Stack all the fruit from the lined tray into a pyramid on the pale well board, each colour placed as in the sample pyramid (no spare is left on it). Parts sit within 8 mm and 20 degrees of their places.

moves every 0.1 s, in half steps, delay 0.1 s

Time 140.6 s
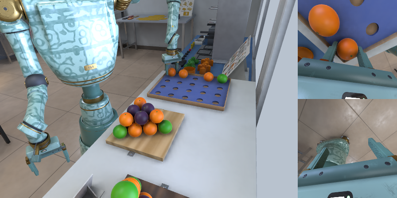C531 R388657377499600500414499449110e362591444 L525627526500600500405500470053e526507557

L493466484
L486450465
L479444447
L472442428
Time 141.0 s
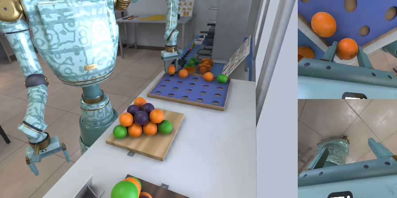C531 R388657377499600500414499449110e362591444 L523619521500600500405500470053e525503558

L467446414
L463454406500498500500
L462460404
L460466401
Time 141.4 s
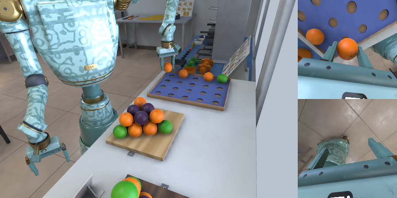C531 R388657377499600500414499449110e362591444 L516609503500600500405501469053e526505557

L460470399
L460472399
L462474400
L462478398e525572407
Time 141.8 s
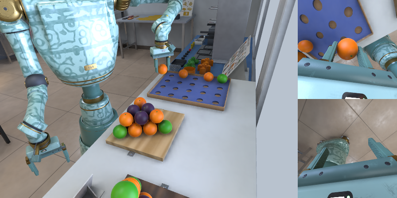C531 R388657377499600500414499449110e362591444 L508602482500600500405500468053e532519546

L460480397
L460482397
L458486397
L458488397
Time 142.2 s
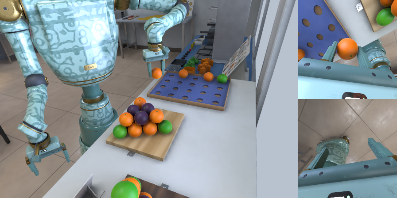C531 R388657377499600500414499449110e362591444 L500598460500600500405500468053e536533525

L460490397
L460492397
L458494397
L458498397498498500500
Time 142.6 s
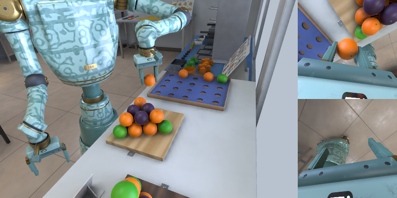C531 R388657377499600500414499449110e362591444 L491596438500600501405500468053e534540500

L460500397
L460506397
L460512399
L465518412e442518426
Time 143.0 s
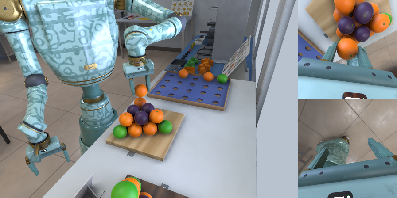C531 R388657377499600500414499449110e362591444 L482597416500600501405500468053e525542478

L472522428e447520445
L481526449498500500500e458520463
L488524465
L493520480
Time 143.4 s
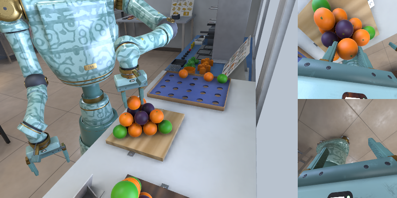C531 R388657377499600500414499449110e362591444 L477602402500600501405500468053e514546465

L497514490
L498508498
hold
hold
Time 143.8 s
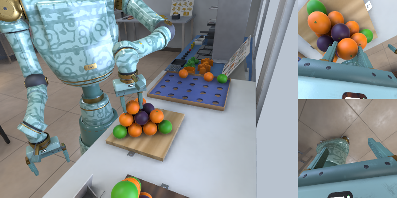C531 R388657377499600500414499449110e362591444 L476604400500600500405500468053e511548463

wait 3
L502502502
hold
hold
L500500500
hold
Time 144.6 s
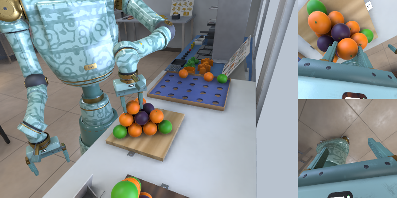C531 R388657377499600500414499449110e362591444 L476605400500600500405500468053e511548464

L500500500500500500515
hold
hold
hold
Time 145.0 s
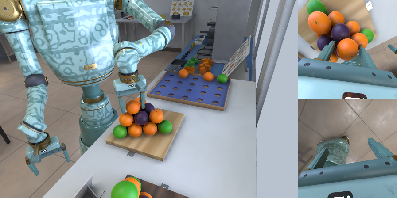C531 R388657377499600500414499449110e362591444 L476605400500600500405500468068e511548464

L500488500
L500468500
L504448508
L513434525500498500500
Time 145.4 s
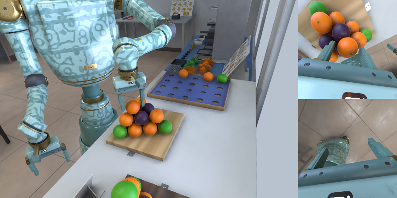C531 R388657377499600500414499449110e362591444 L476600400500600500405500468068e512546463

L527438550
L544456577
L555478595
L558492604502498500500e559494596
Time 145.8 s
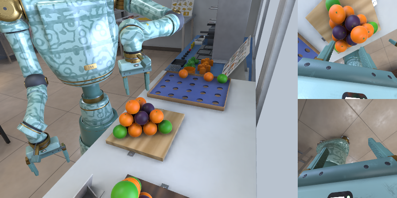C531 R388657377499600500414499449110e362591444 L484589415500600499406500467068e525538475

L556500603e550498603
L556506603e542496609
L558510604
L558514604
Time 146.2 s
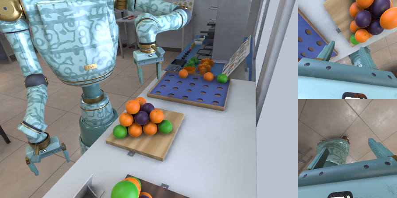C531 R388657377499600500414499449110e362591444 L495590433500600499406500466068e533538492

L558516604502498500500
L556518603
L556520601
L556522599
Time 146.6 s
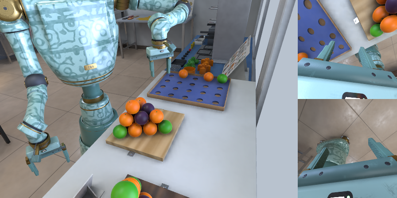C531 R388657377499600500414499449110e362591444 L507593455500600500406500465068e537533517

L556522599
L556524599500498500500
L554524599
L554526599
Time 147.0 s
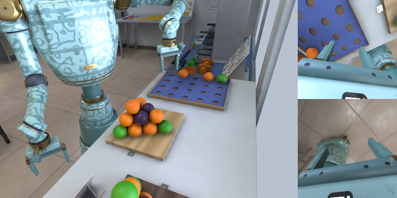C531 R388657377499600500414499449110e362591444 L519598476500600500406500465068e534522541

L554528599502498500500
L554530599
L554532597
L554534597
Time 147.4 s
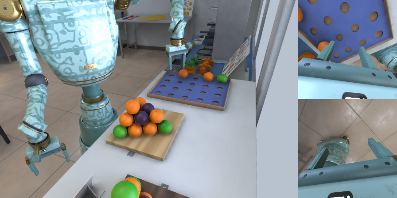C531 R388657377499600500414499449110e362591444 L531605497500600500407500464068e528508554

L549534589
L542532577500498500500e487488515
L533528558
L524522539
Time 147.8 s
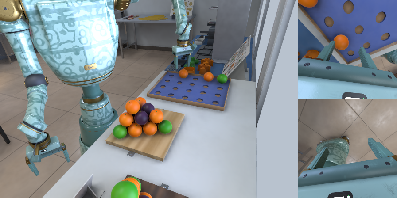C531 R388657377499600500414499449110e362591444 L540612514500600500407500463068e525502558

L513514525
hold
hold
hold
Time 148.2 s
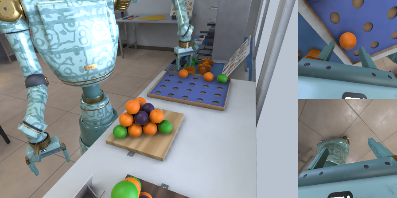C531 R388657377499600500414499449110e362591444 L543615519500600500407500463068e524502559

hold
hold
L500500498
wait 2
L498498500
hold
L500502500
L500520500
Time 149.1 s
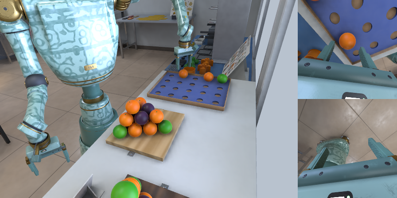C531 R388657377499600500414499449110e362591444 L543615518500600500407500463068e524502559

L498540500
L498550498
L500550500
L500536500
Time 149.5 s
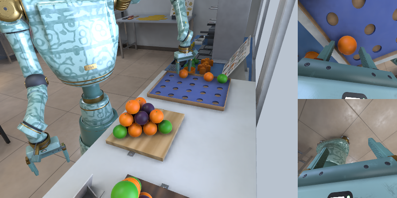C531 R388657377499600500414499449110e362591444 L543623518500600500407500463068e527507556

L500522500
hold
hold
hold
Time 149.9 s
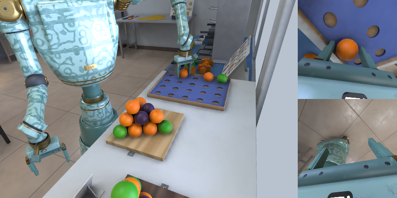C531 R388657377499600500414499449110e362591444 L543627518500600500407500463068e528511554

L498500500500500500483
hold
hold
hold
hold
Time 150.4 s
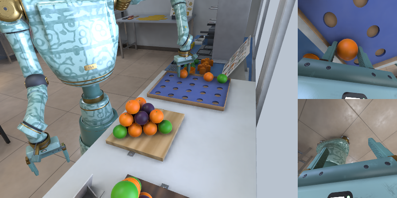C531 R388657377499600500414499449110e362591444 L543627518500600500407500463054e528511554

hold
L498482494500498500500
L493464484500494500500
L484450463500490500500
L477446443500488500500
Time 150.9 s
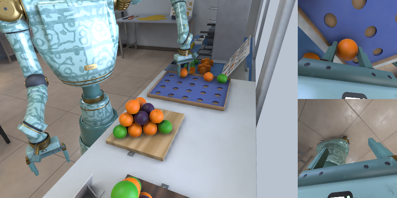C531 R388657377499600500414499449110e362591444 L542624517500600500408500461053e528509555

L469448422500486500500
L463452410500484500500
L460458403500484500500
L458464401500484500500
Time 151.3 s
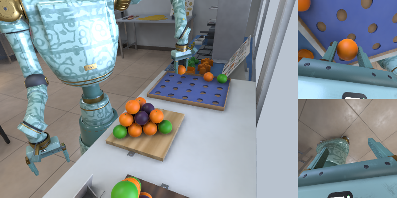C531 R388657377499600500414499449110e362591444 L536613501500600500412500452053e528509554

L458468399500484500500
L458470397500484500500
L456472397498484500500
L456474397498484500500e521554421
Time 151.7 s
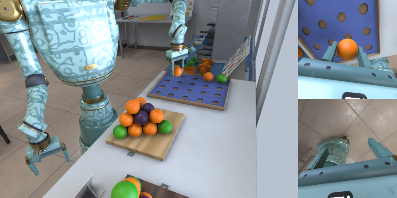C531 R388657377499600500414499449110e362591444 L527606480500600501418501442053e533520545

L456478397500484500500
L456480397500484500500
L456484397500482500500
L454484397500482500500
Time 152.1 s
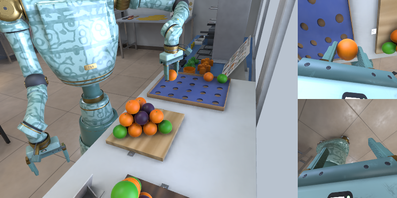C531 R388657377499600500414499449110e362591444 L518601459500600500426500433053e536531527

L454486397500484500500
L454488397498484500500
L454492397498484500500
L452496397498484498500
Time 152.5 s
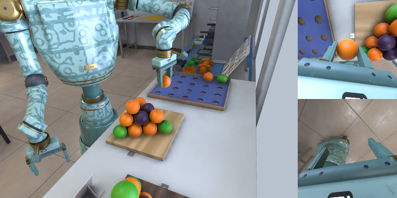C531 R388657377499600500414499449110e362591444 L508598437500600501435500424053e535538503

L452502397498484498500
L452506401498484500500
L457512413498484500500
L464516430498486500500
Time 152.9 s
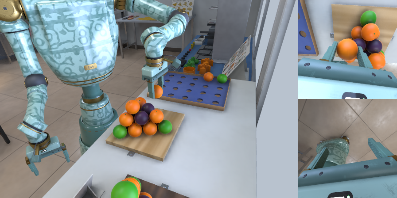C531 R388657377499600500414499449110e362591444 L498599415500600500444501417053e527540481

L473520448498488500500
L480522465498492500500
L487520481
L493514490
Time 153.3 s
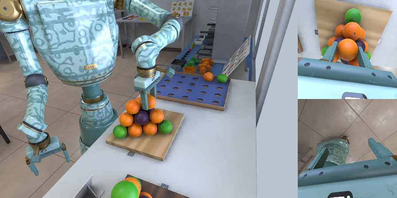C531 R388657377499600500414499449110e362591444 L492603403500600500452501412053e519543469

hold
hold
hold
hold
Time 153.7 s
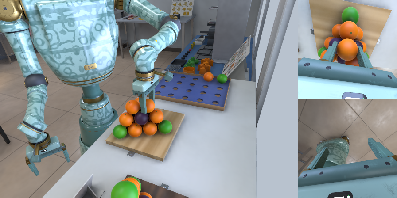C531 R388657377499600500414499449110e362591444 L491604401500600500452500412053e518544468

hold
L502500502
hold
L500500502
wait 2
L500500500500498500515
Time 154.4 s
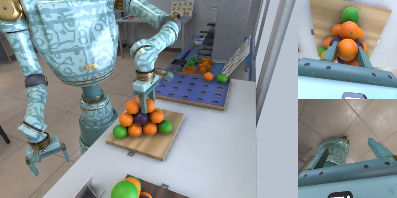C531 R388657377499600500414499449110e362591444 L491605402500600500452500412053e518544469

hold
hold
hold
L500496502
L504480502500502500500
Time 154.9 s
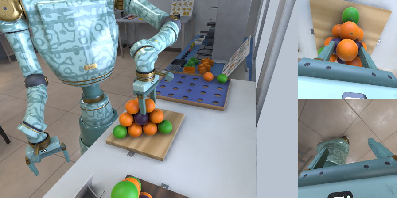C531 R388657377499600500414499449110e362591444 L491605402500600500453500412068e518544469

L510458503500506500500
L514436503500508500500
L522422505502510500500
L533414518502512500500
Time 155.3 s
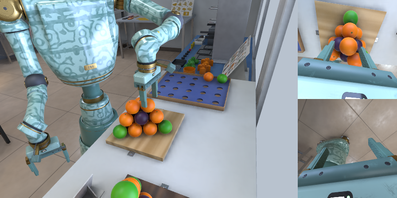C531 R388657377499600500414499449110e362591444 L493595402500600500449500414068e520540469

L546414535500514500500
L557426553500514500500
L564442566502514500500
L570460574502514500500
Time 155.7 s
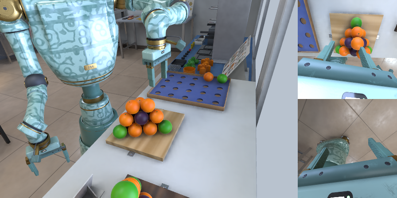C531 R388657377499600500414499449110e362591444 L503578410501600499440500420068e528529476

L572474578502514500500e537492588
L571486582502514502500
L571494586502514502500
L571502586500514500500
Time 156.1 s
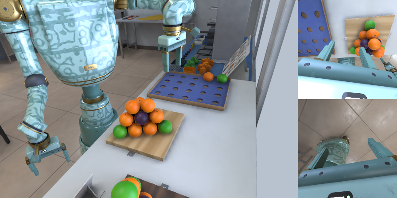C531 R388657377499600500414499449110e362591444 L518573427500600500432500426068e536526494

L569508586500514500500
L569512586502514500500
L569516586502512500500
L567520586502512500500
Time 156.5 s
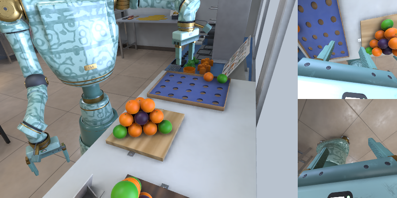C531 R388657377499600500414499449110e362591444 L533575445500600500425500434068e539525515

L565524586502514500500
L565528584500514498500
L563530584500514498500
L563532582500514500500
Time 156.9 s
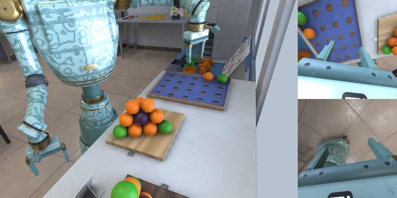C531 R388657377499600500414499449110e362591444 L547581463500600500419500441068e537522532

L563536582500514500500
L561542582500514500500
L559544580500514500500
L558548577500514500500
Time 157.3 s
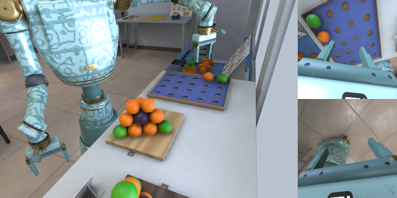C531 R388657377499600500414499449110e362591444 L560589480500600500413500450068e533517544

L556554575500514498500
L554560573500514498500
L548566567500514500500
L539566554500514500500
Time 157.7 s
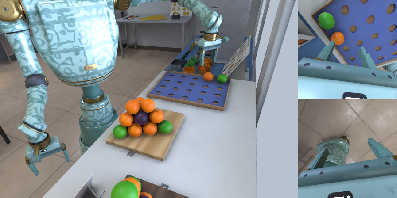C531 R388657377499600500414499449110e362591444 L572601496500600500409500459068e532515548

L528560538500514498500
L515548521500510498500
L506536508502506500500
L500520502500504500500
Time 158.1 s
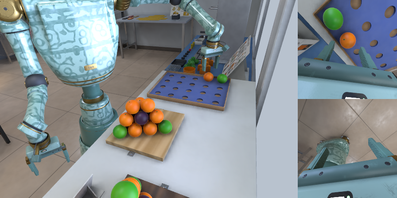C531 R388657377499600500414499449110e362591444 L578613503500600500406500466068e533519545

hold
hold
hold
hold
hold
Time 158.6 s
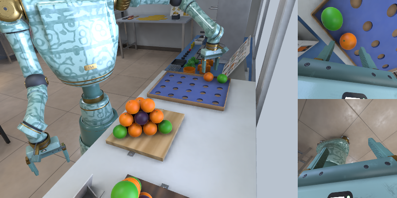C531 R388657377499600500414499449110e362591444 L578615503500600500405500468068e533521545

L500498498
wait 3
L498520500
L496540498
L496550498
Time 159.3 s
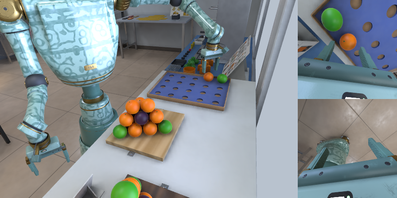C531 R388657377499600500414499449110e362591444 L578616503500600500405500468068e533522544

L498546500
L498536502
L500522500
hold
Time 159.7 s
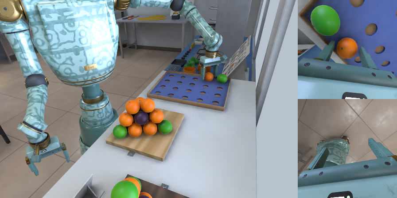C531 R388657377499600500414499449110e362591444 L577626502500600500405500468068e534527540

L500502500
hold
L498498502500500500483
hold
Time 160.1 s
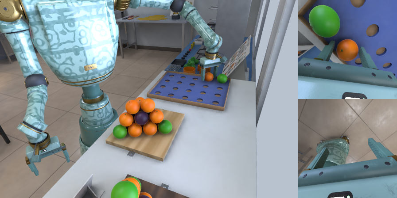C531 R388657377499600500414499449110e362591444 L577627502500600500405500468068e534528540

hold
L500500500
L500500500500500500497
hold
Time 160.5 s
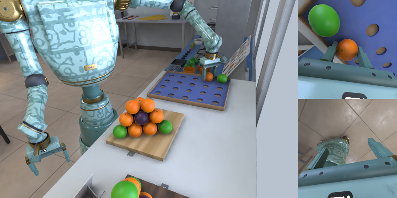C531 R388657377499600500414499449110e362591444 L577627502500600500405500468053e534528540

hold
L494480496
L487462487
L470450472500502500500
L452448457500504500500
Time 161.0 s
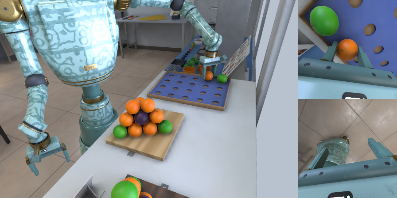C531 R388657377499600500414499449110e362591444 L576623501500600500405500468053e534526541

L435448442500504500500
L426452434500504500500
L420458429500504500500
L416462425500504500500
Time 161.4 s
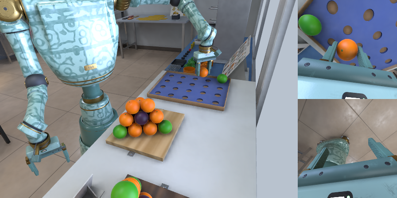C531 R388657377499600500414499449110e362591444 L564613490501600500405501470053e533521544

L416466423500504502500
L416470425500504502500
L416474425500504502500e513520457
L414476423500504500500e513524449
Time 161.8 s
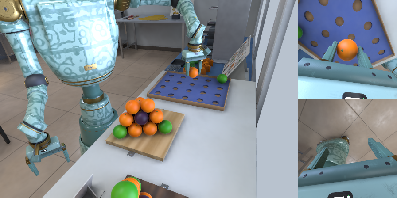C531 R388657377499600500414499449110e362591444 L546606474501600500404501473053e534523540

L416476423500504500500
L414480423500504502500
L414482423500504502500
L414486423500506500500
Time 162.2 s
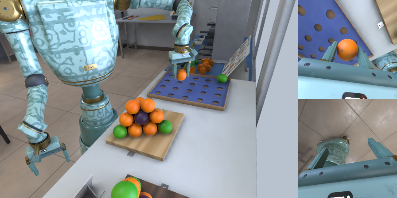C531 R388657377499600500414499449110e362591444 L528601458500600500403500476053e537529528

L414488423
L414488423500504500500
L414492423500504502500
L416496421500504502500
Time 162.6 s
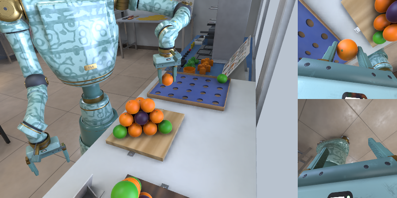C531 R388657377499600500414499449110e362591444 L510599442501600500402501479053e536536508

L416502421498504500500
L418506421498504500500
L428512432500504500500
L441514442500504500500
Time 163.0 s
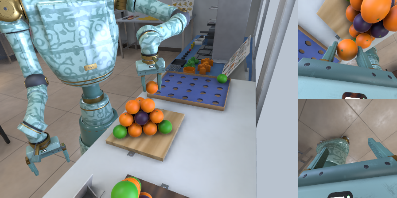C531 R388657377499600500414499449110e362591444 L493599425500600500402500482053e530541487

L458520457498504500500
L472520468
L483518481
L493512490
